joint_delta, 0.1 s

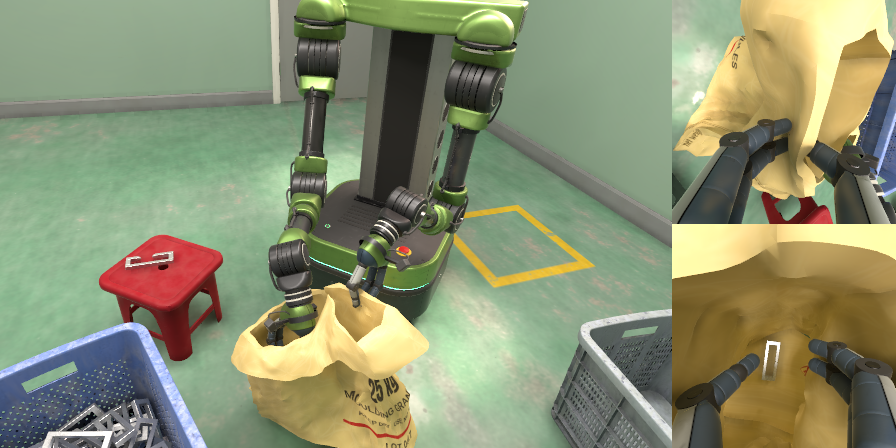R joints -23 27 73 20 -66 124, 660 29 255, 23 -14 -96, -33 -94 5, 53, tips 0 -35 145, 12 35 146, -12 34 146. L joints -8 -5 131 6 -61 166, 541 151 388, 44 -2 -90, 85 -33 42, 0, tips 0 14 144, 12 0 145, -12 2 145. Torso joints 26. Camera 1189 381 1053, -75 -35 -56, -45 89 5

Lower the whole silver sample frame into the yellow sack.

R499523581481406533501t500500500i500501500m500501500 L500502501498500502500t500481491i500513493m500515491
